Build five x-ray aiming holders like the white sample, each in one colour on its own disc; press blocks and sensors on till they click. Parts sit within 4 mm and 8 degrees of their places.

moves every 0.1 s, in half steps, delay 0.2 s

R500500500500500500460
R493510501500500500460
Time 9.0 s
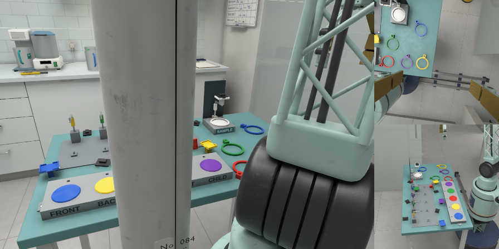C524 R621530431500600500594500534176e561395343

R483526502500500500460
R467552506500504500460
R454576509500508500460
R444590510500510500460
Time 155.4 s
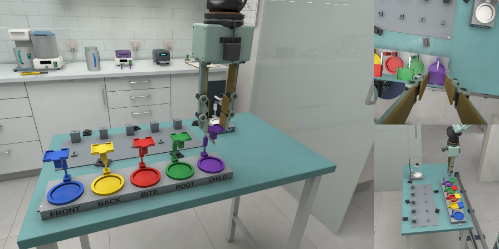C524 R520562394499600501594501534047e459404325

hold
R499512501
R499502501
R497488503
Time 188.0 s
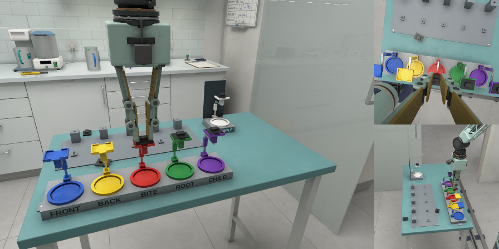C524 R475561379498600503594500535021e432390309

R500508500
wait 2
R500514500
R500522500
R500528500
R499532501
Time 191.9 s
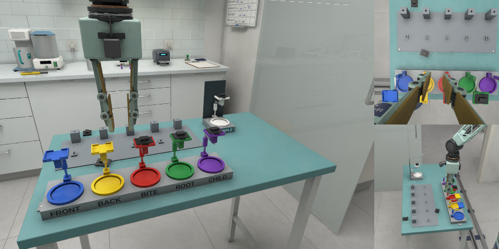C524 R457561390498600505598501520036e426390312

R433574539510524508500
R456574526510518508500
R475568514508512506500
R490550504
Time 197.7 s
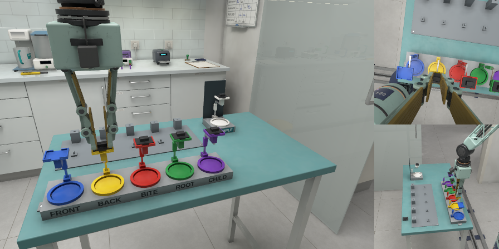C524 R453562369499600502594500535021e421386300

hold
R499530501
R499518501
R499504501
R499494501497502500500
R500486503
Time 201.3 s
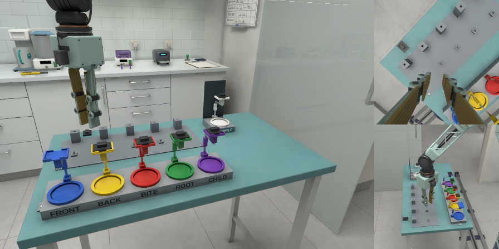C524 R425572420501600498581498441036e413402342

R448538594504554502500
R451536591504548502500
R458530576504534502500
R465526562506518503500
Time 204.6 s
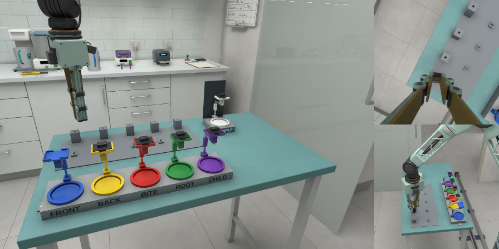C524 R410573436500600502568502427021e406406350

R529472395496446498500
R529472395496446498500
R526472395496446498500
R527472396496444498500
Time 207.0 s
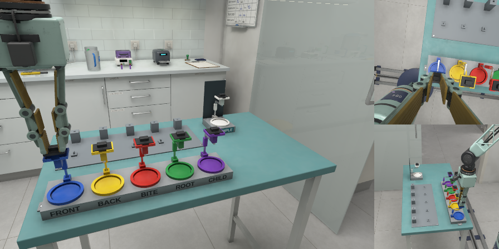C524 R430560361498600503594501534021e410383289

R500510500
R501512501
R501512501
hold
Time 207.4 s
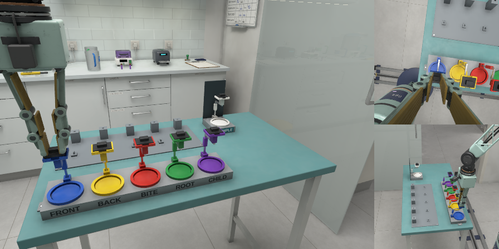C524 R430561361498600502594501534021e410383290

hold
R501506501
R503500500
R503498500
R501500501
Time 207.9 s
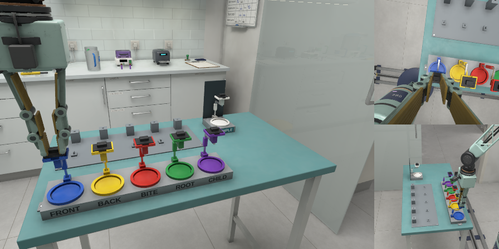C524 R430561361498600502594501534021e410383290

R500504503
R500508500
R500508500
R500508500
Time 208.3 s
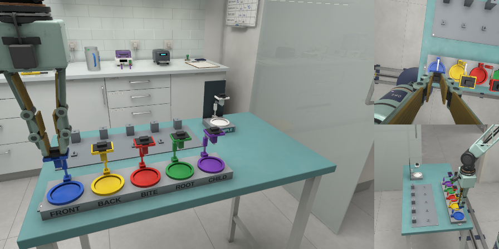C524 R430561361499600502594500534021e410383290

hold
hold
R499514501
R499522501
R499528501
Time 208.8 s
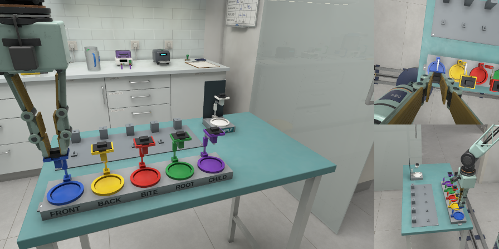C524 R431562361499600502594500534021e410383290

R499532501
R499534501
R499532501
R499518501
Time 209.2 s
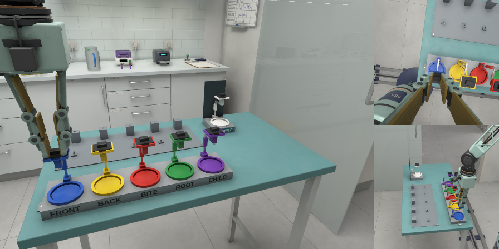C524 R431562361499600503594500534021e411383291

R499504501
R500494503
R498486504497500500500
R500486503
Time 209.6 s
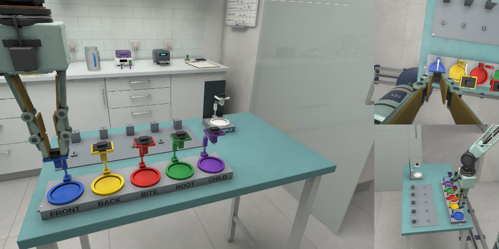C524 R430562361499600502594500534021e410383290

hold
hold
hold
R499508499
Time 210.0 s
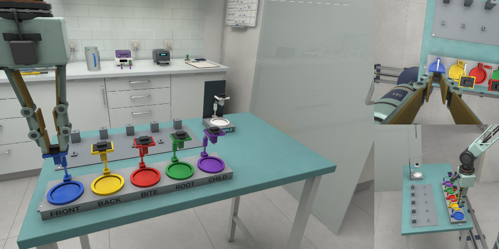C524 R430560361499600501594500534021e410383290

R499514499
R500512500
R500504500499500501510
R500504503499500501508
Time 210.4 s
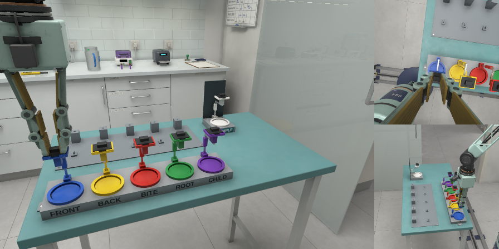C524 R430562361499600501594500534021e410383291

hold
R500504500
hold
hold
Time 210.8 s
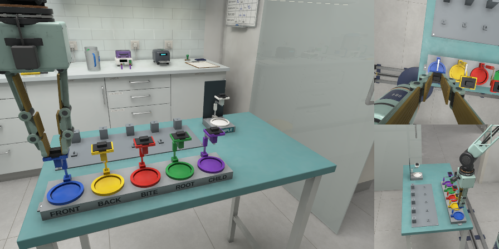C524 R430562361499600501594501534028e411384292

hold
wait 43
R499500501
R500488503
R498468504500500500540
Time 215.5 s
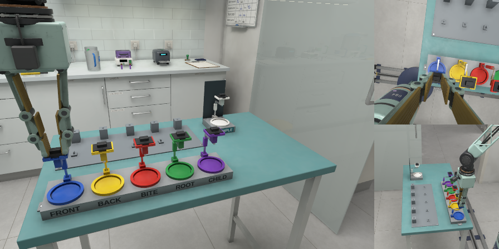C524 R430562361499600501594501534028e411384292

R494442517500500500540
R489426535499500499540
R484424550497500500540
R480434556497500500531
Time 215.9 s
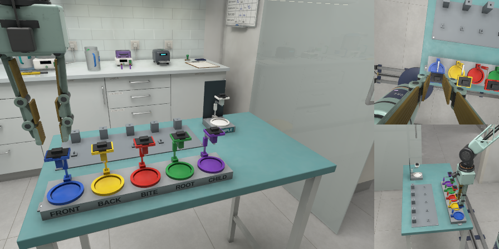C524 R429553364499600501594500534042e409383286

R482446552
R485458543
R489472529
R492484518
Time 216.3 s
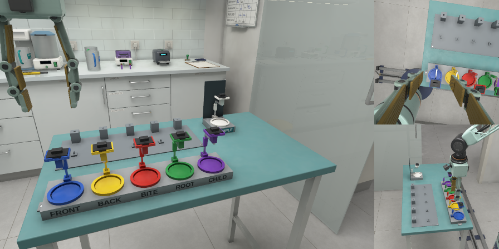C524 R426540375500600499594500534080e406382284

R497494508
hold
hold
hold
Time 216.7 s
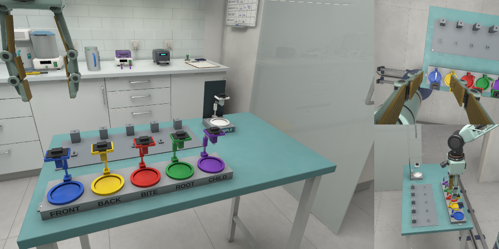C524 R425536378500600499594500534080e406382285

hold
hold
hold
hold
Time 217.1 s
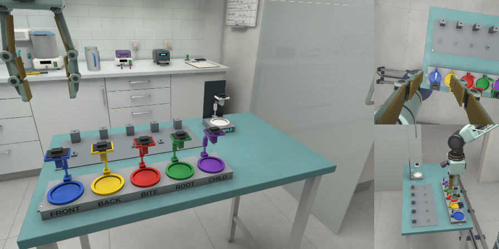C524 R424537378500600500594501534080e406382284

hold
hold
hold
hold
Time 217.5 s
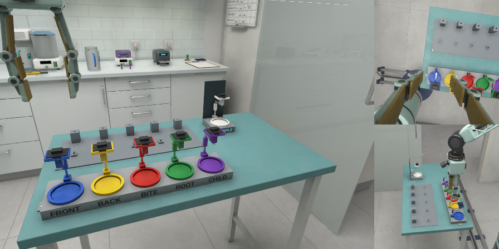C524 R424537378500600500594501534080e406382284

done
